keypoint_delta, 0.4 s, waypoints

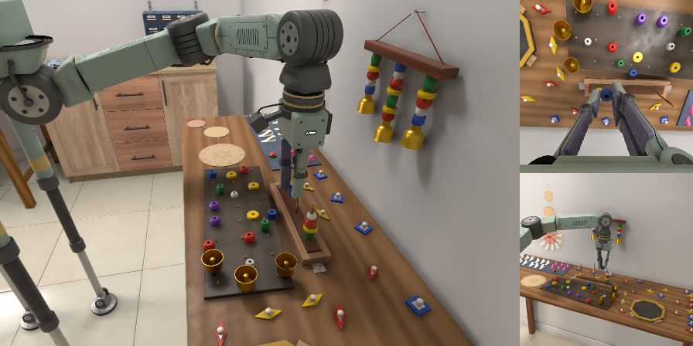R 68 319 458, -1 100 0, -25 0 97, 19. Base. Camera 468, 1 54 84, 100 -1 0

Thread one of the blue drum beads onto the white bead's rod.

R535499488501500507505499499 B500500500
